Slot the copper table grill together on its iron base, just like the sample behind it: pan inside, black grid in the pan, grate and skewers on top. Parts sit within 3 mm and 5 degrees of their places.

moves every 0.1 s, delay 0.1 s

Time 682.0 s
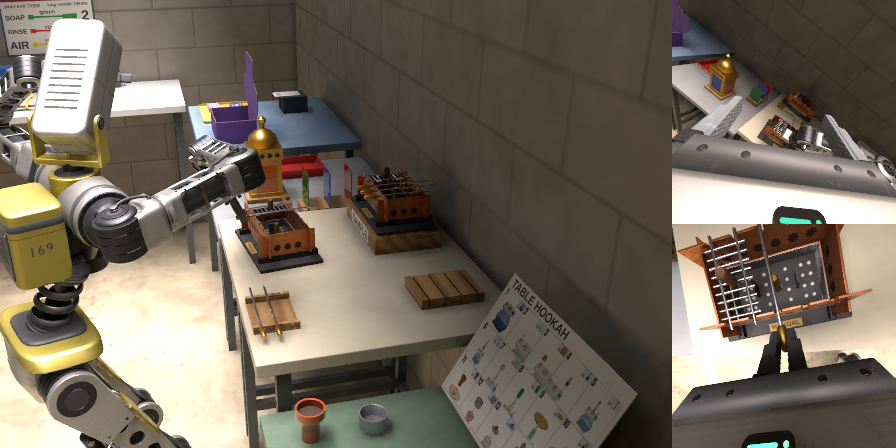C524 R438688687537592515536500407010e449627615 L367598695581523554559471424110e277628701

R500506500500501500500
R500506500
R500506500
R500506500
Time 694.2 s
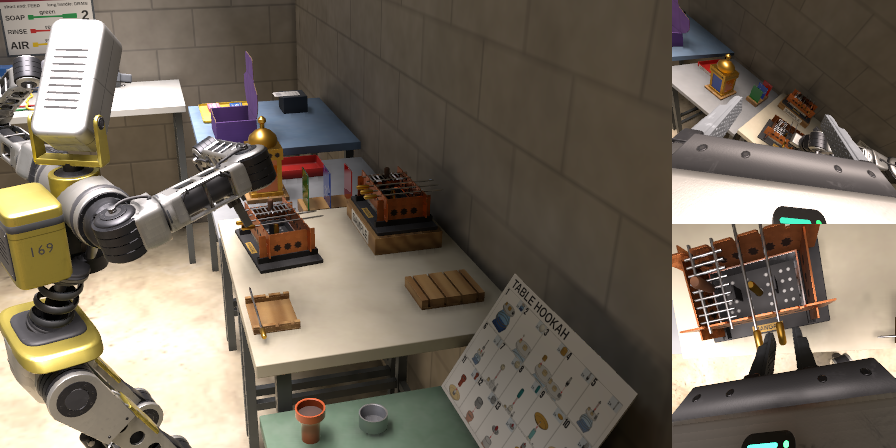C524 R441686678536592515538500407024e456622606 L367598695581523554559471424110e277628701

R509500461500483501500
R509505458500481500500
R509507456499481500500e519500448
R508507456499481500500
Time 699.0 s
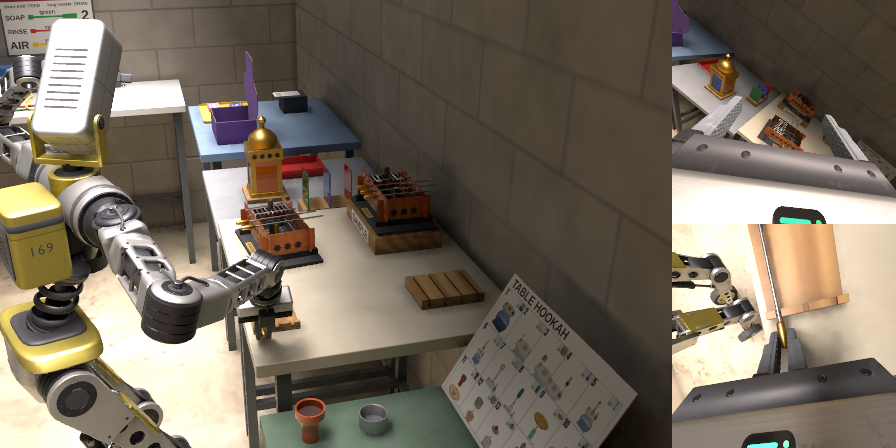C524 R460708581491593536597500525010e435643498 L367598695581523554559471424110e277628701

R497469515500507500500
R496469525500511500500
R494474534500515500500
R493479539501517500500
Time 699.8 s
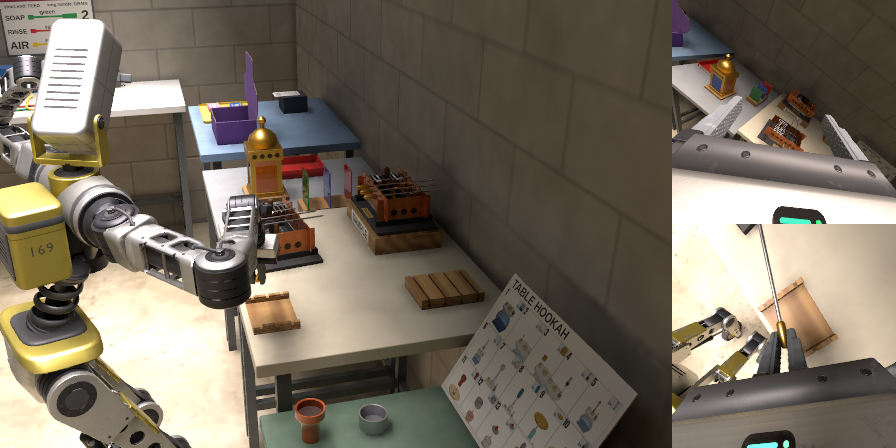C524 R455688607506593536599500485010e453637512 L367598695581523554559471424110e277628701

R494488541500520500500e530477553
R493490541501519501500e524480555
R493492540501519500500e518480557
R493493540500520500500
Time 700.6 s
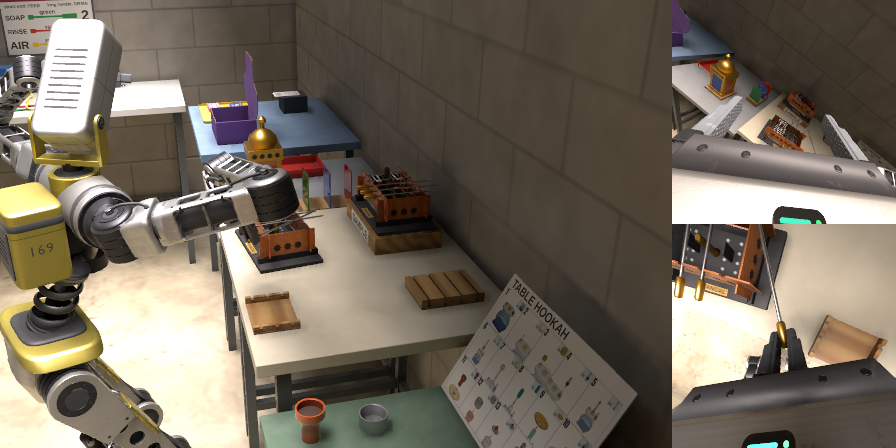C524 R449681642525593527575500433010e470620561 L367598695581523554559471424110e277628700

R492501540500519500500e489493554
R492502539501519500500e486495550
R493504538501518499500e484499547
R493506536501517500500
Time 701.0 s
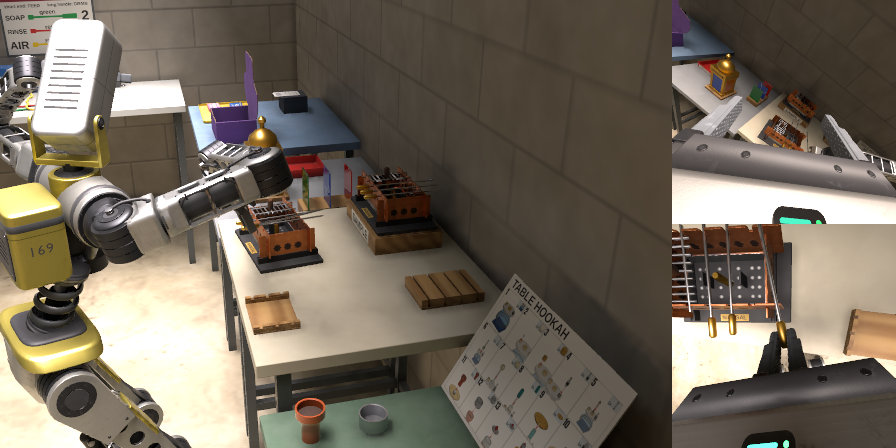C524 R446682659531593519552500415010e465617585 L367598695581523554559471424110e276628700

R495509528500513500500
R496510519500509500500
R498510509501505499500
R500509503
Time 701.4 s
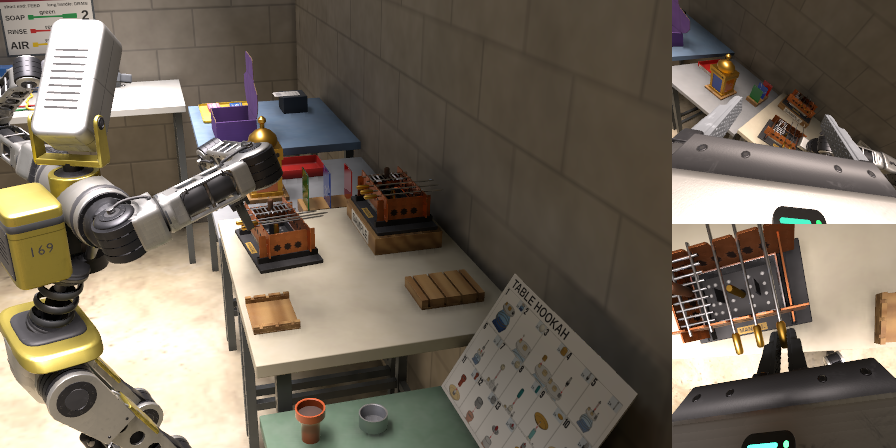C524 R444685670534593513536499407010e459620600 L367598695581523554559471424110e277628700

R500506500
hold
hold
hold
R500500500
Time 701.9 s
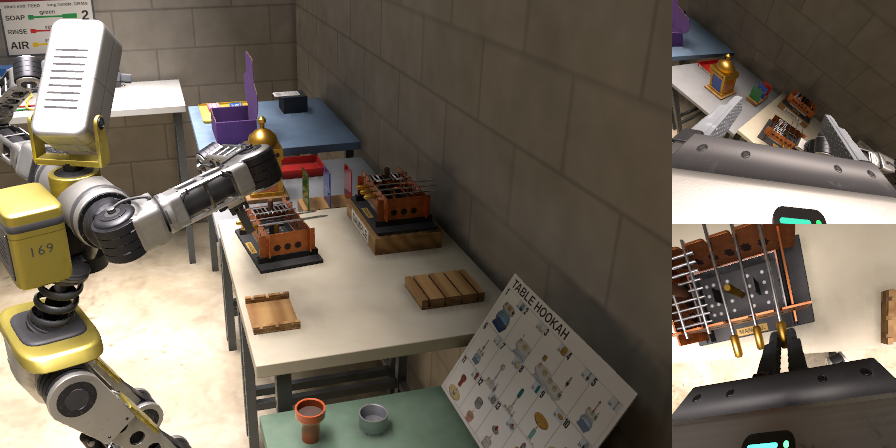C524 R444688670535593513536500407010e459621601 L367598695581523554559471424110e277628700

R501501500
R501503501
R500504501500499500500
R500505500
R500506500
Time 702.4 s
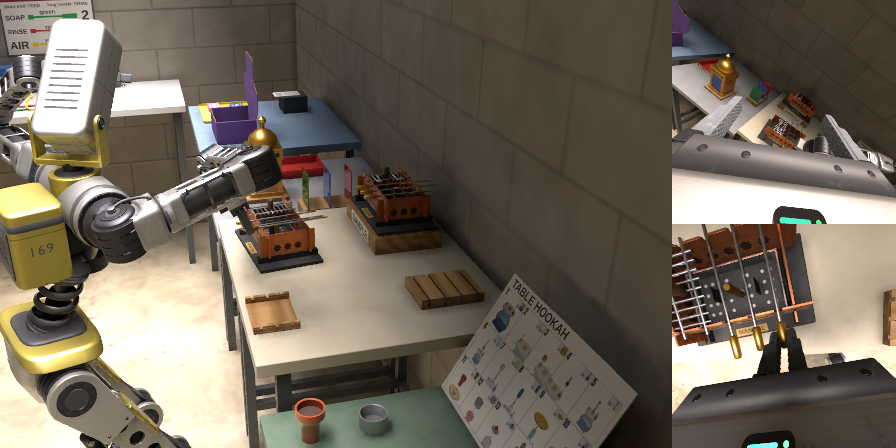C524 R444689670535593514537500407010e459622601 L367598695581523554559471424110e277628700

R500506500
R500506500
R500504500
R500502500
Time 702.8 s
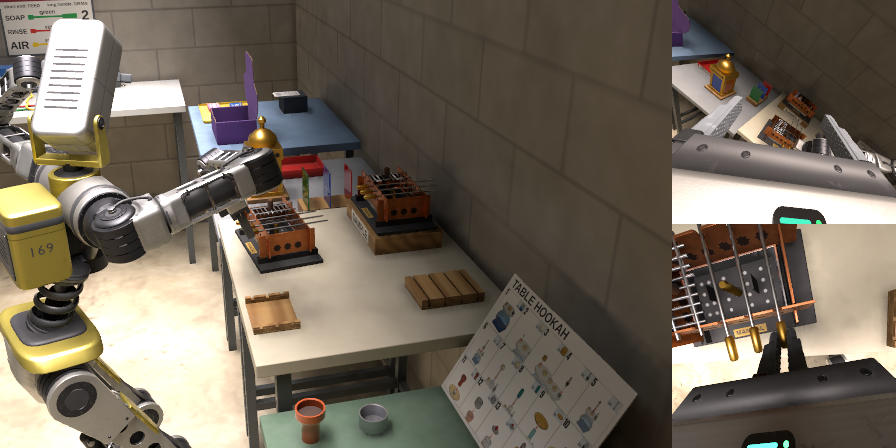C524 R444692670535593514537500407010e459623601 L367598695581523554559471424110e277628700

R499501500
hold
hold
R500501500
R500501500499500501514
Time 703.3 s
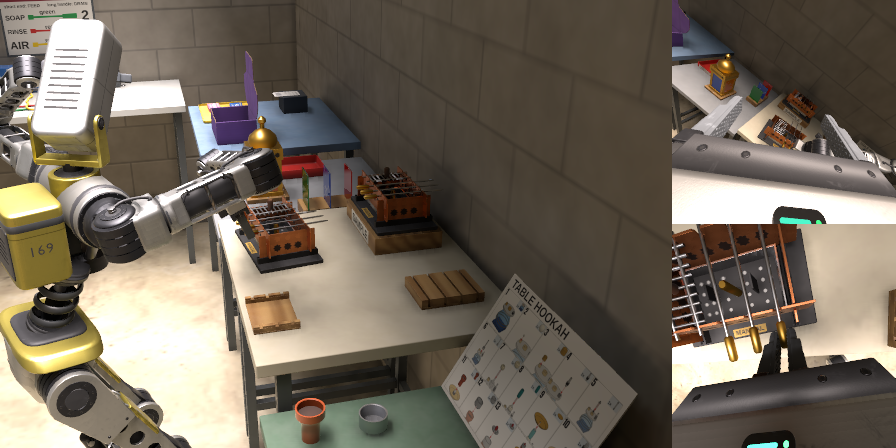C524 R444692670535593514537500407010e459623602 L367598695581523554559471424110e277628700

hold
hold
hold
hold
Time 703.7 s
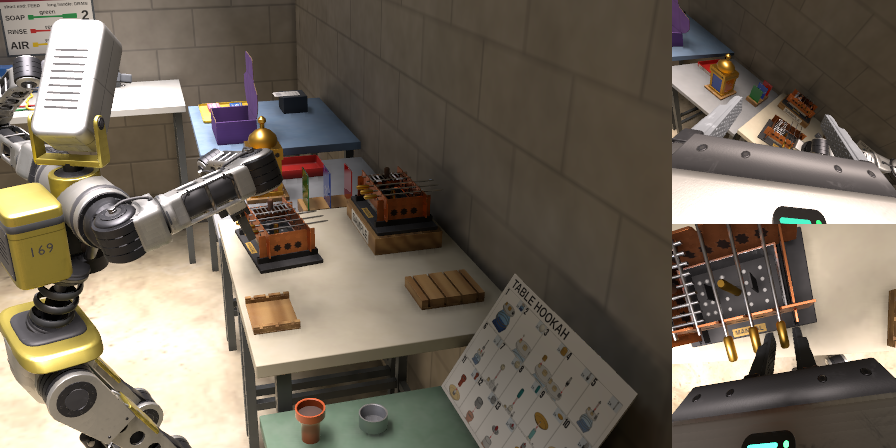C524 R444692670534593513537499407024e459623602 L367598695581523554558471424110e277628700

R500498500
R500494500
R499482499
R497471498
R490465496
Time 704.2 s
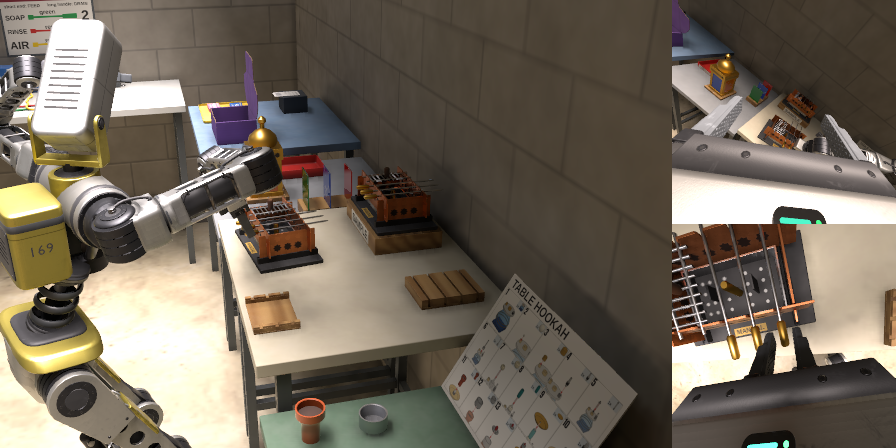C524 R444690670534593513537499407024e459622601 L367598695581523554559471424110e277628700

R484465494
R480469492
R479475492
R485484494500500500500
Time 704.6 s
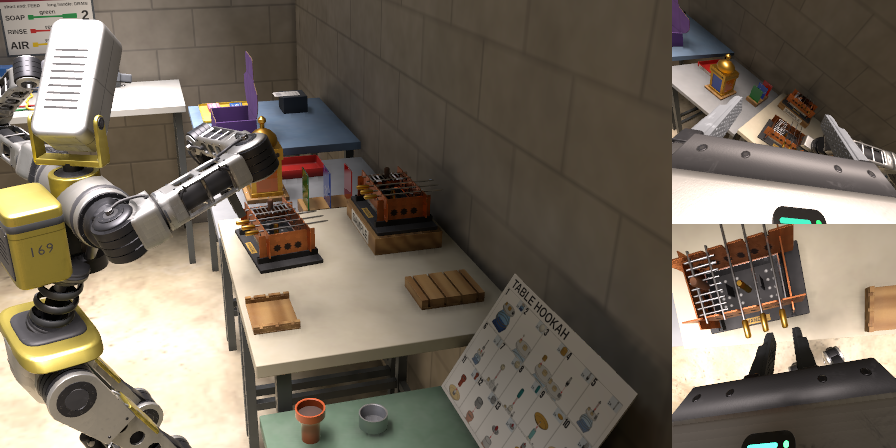C524 R439675668534593513537500407024e457614600 L367598695581523554559471424110e277628700

R493493497
R498498499
hold
hold
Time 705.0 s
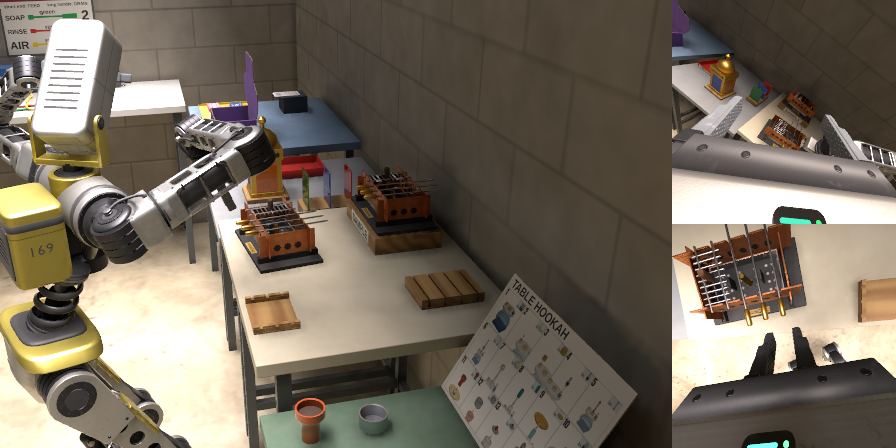C524 R434669666534593513537500407024e456611600 L367598695581523554559471424110e277628700

hold
R500501502
R501503505
R502507513
R503512522
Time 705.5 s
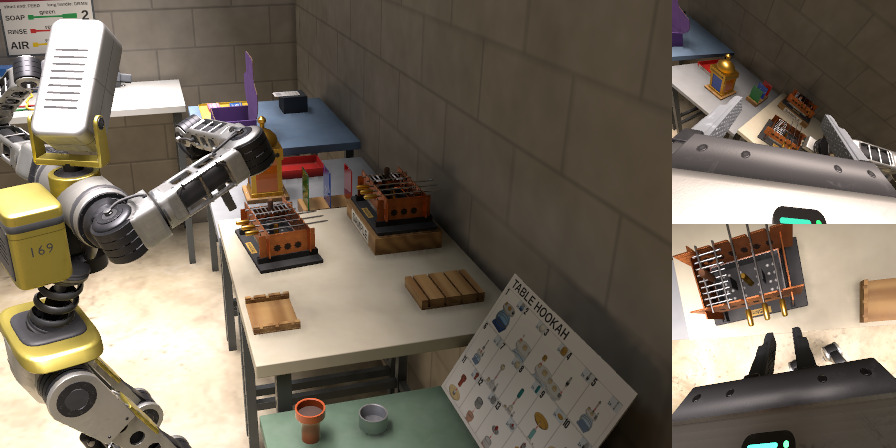C524 R434670668534593513537500407024e456612601 L367598695581523554559471424110e277628700

R503517531
R504520536
R504519533501501500500
R503515527
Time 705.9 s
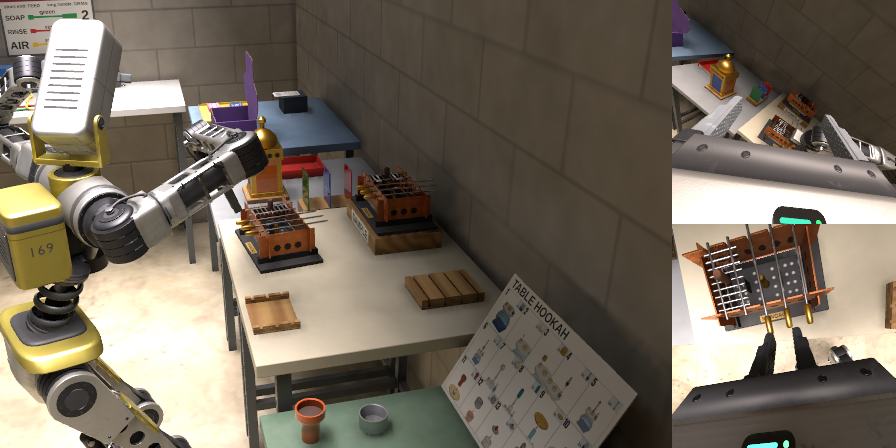C524 R435677679534593513537499407024e451617609 L367598695581523554559471424110e277628700

R502509517
R501504508
R501501503
hold
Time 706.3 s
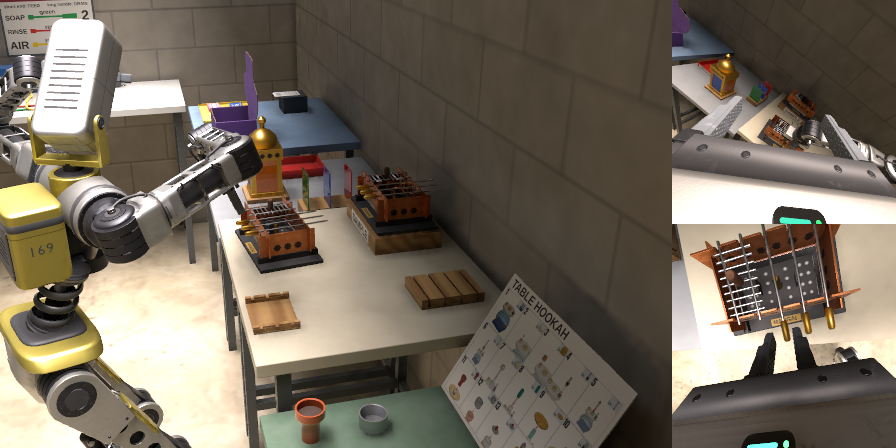C524 R436681687534593513536500407024e447621615 L367598695581523554559471424110e277628700

R500500500
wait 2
R500503500
R500508500
R500515499
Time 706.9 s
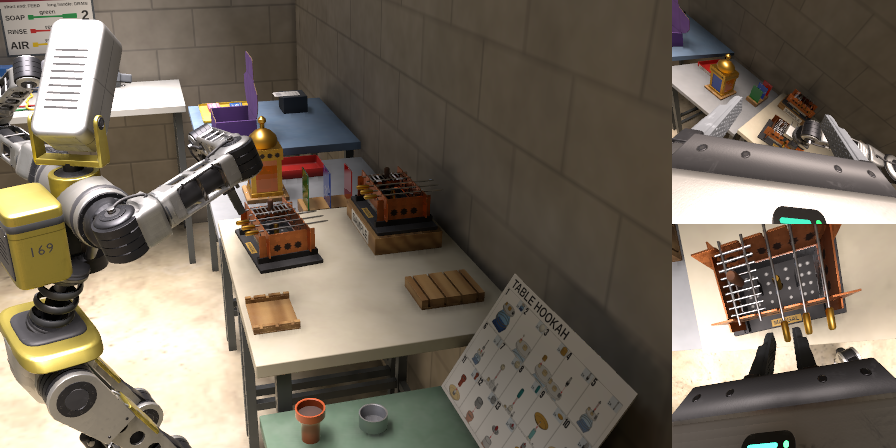C524 R436682687534593513536500407024e448621615 L367598695581523554559471424110e277628700

R500520499
R500520499
R500516500
R500509500
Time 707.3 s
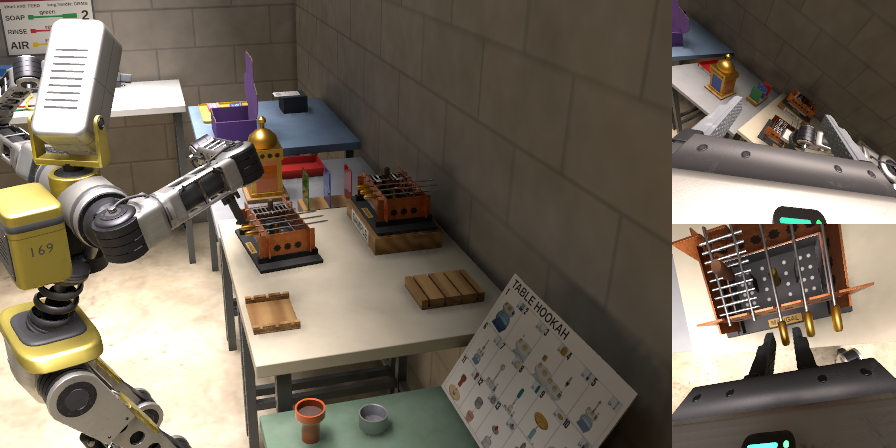C524 R436689687534593513536500407024e448625615 L367598695581523554559471424110e277628700

R500504500
hold
hold
R500500500500499500476
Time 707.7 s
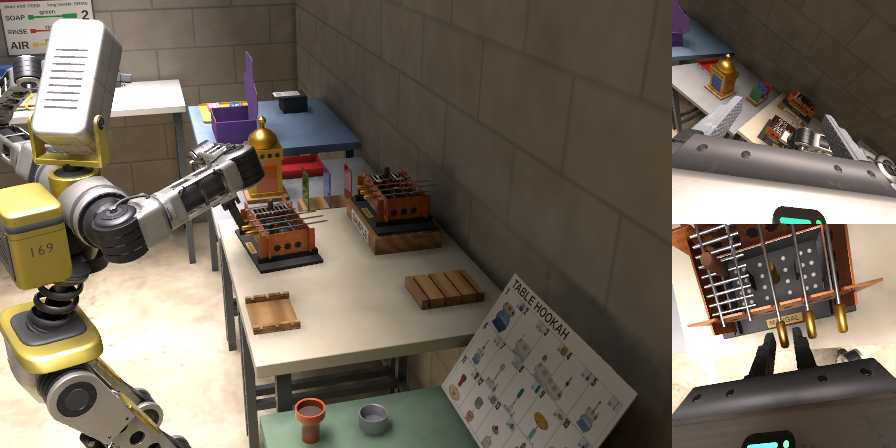C524 R436692687534593513536500407024e448626616 L367598695581523554559471424110e277628700

hold
hold
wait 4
R501500501
R502499501
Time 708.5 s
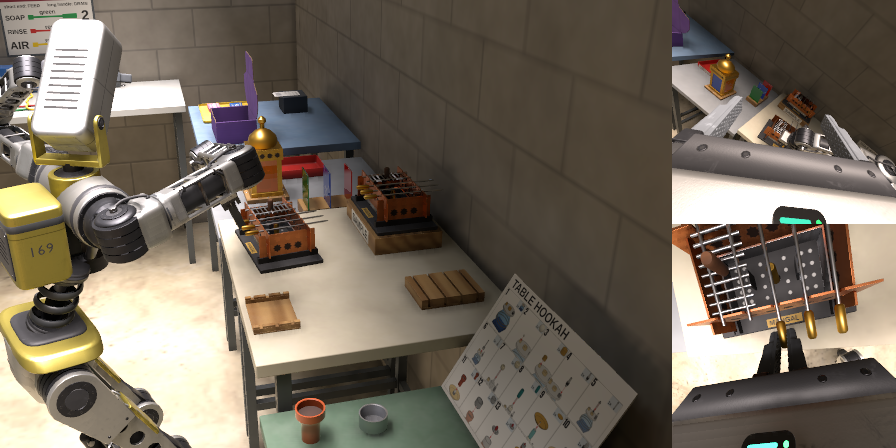C524 R436692687534593514537500407010e448626616 L367598695581523554559471424110e277628700

R502500501
R502500501
hold
R501500500
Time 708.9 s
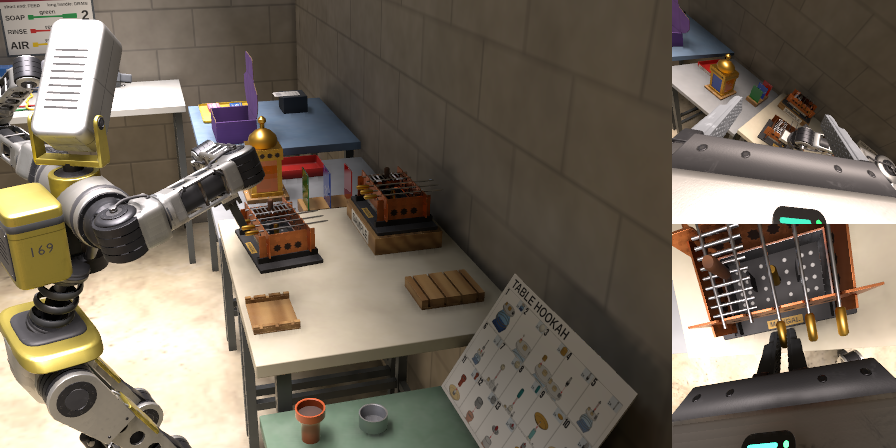C524 R437692687534593514537500407010e448626616 L367598695581523554559471424110e277628700

hold
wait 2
R500500500500501500514
hold
hold
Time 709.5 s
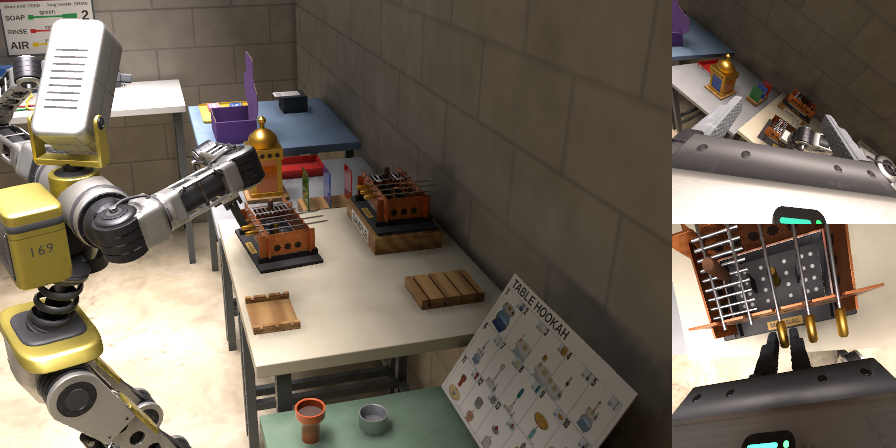C524 R437692687534593513536500407024e448626616 L367598695581523554559471424110e277628700

hold
R500499500
R500497500
R499488500
R498476500
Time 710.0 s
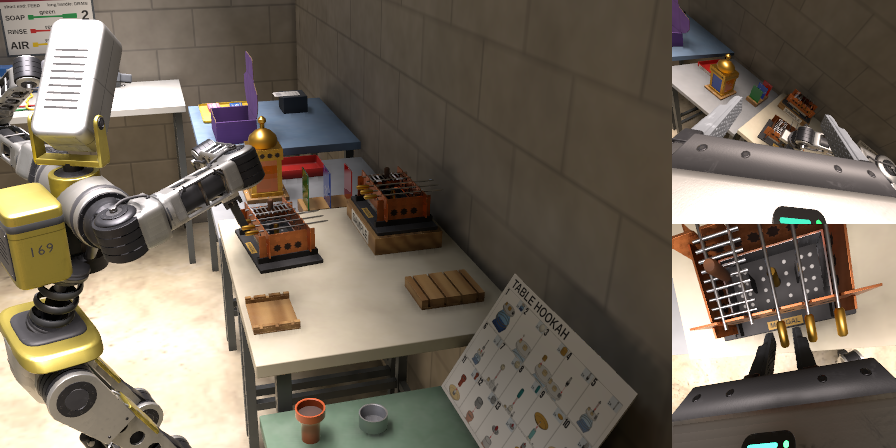C524 R437691687534593513536500407024e448626616 L367598695581523554559471424110e277628700

R494468498
R487465494e495477497
R481466492
R478471492
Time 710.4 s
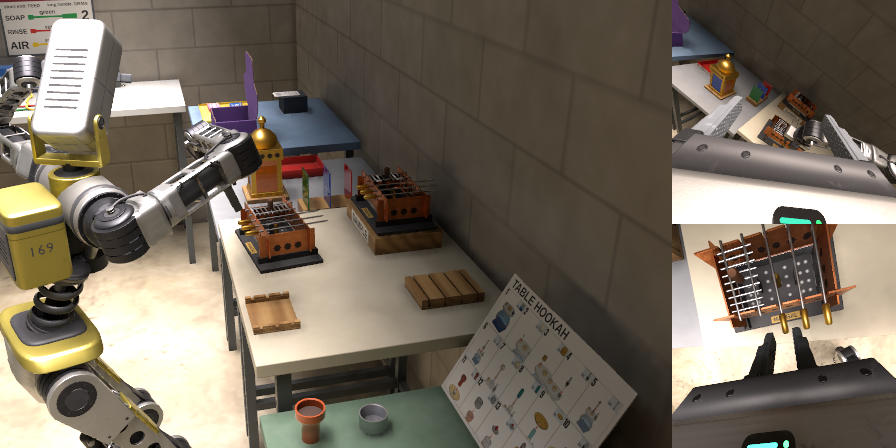C524 R433677686534593514536500407024e447619614 L367598695581523554558471424110e277628701

R482480493
R490489495
R495495498
hold
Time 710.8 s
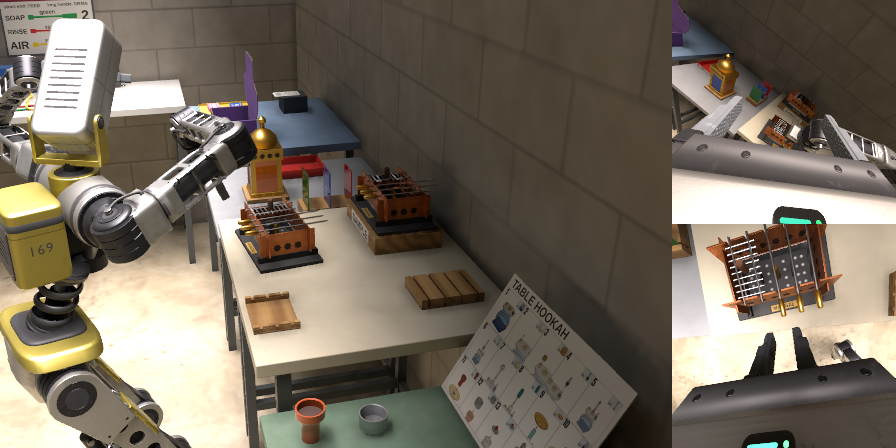C524 R427669683534593514536500407024e445613614 L367598695581523554558471424110e277628701

hold
hold
hold
hold
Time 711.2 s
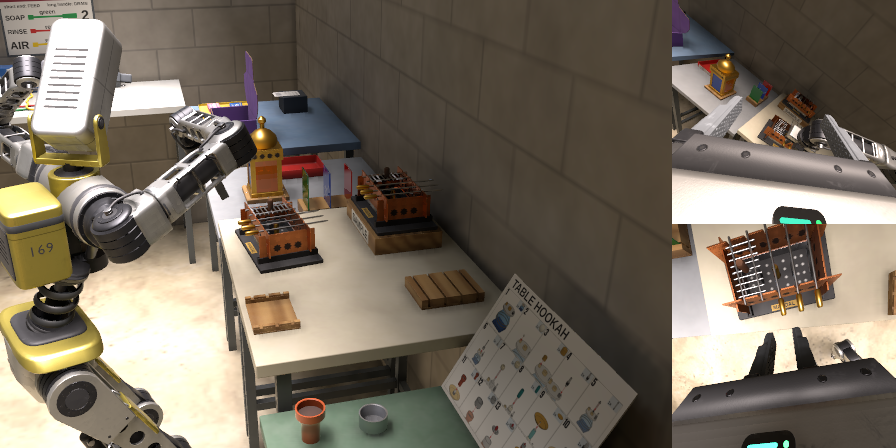C524 R427669683534593513536500407024e445613614 L367598695581523554559471424110e277628701

hold
hold
hold
hold
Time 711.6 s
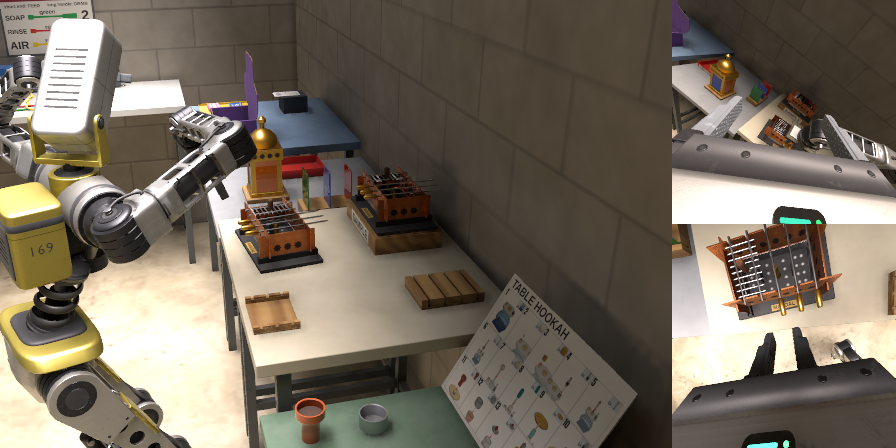C524 R427669683534593513536500407024e445613614 L367598695581523554559471424110e277628701

done
